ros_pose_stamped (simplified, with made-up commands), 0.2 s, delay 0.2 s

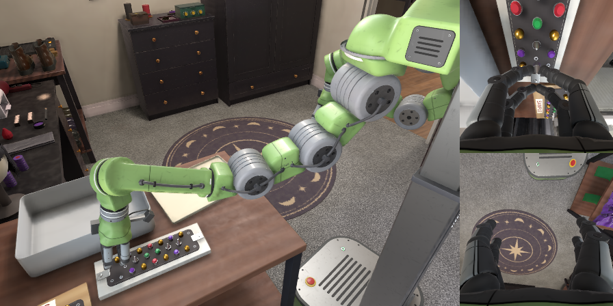R 362 -142 61, 0 0 -100, 0 100 0, 126, tips 18 -74 147, 18 74 147, -18 74 147, -18 -74 147. L 331 785 64, 6 25 -97, -97 24 0, 7, tips 19 12 146, 18 -11 146, -18 -6 146, -18 6 146. Base. Camera -209 836 705, 63 -51 -59, -65 -76 -4
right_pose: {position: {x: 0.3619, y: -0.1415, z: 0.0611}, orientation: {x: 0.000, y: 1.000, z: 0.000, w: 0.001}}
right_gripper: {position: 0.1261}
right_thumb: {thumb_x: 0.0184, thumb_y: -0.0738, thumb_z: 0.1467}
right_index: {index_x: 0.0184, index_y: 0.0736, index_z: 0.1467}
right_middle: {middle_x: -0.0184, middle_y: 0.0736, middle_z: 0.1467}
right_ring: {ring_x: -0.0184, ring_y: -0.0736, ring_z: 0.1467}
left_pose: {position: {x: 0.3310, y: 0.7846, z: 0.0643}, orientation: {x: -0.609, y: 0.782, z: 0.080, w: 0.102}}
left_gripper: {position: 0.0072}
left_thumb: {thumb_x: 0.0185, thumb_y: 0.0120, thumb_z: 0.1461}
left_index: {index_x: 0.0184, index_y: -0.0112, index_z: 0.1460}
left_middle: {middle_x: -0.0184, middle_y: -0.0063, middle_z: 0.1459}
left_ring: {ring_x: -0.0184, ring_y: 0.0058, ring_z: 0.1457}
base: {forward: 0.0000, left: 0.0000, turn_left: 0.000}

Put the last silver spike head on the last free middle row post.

right_pose: {position: {x: 0.3620, y: -0.1411, z: 0.0611}, orientation: {x: 0.000, y: 1.000, z: 0.000, w: 0.001}}
left_pose: {position: {x: 0.3323, y: 0.7858, z: 0.0487}, orientation: {x: -0.609, y: 0.782, z: 0.081, w: 0.103}}
left_gripper: {position: 0.0000}
left_thumb: {thumb_x: 0.0185, thumb_y: 0.0073, thumb_z: 0.1444}
left_index: {index_x: 0.0184, index_y: -0.0045, index_z: 0.1433}
left_middle: {middle_x: -0.0184, middle_y: 0.0007, middle_z: 0.1430}
left_ring: {ring_x: -0.0184, ring_y: -0.0012, ring_z: 0.1428}
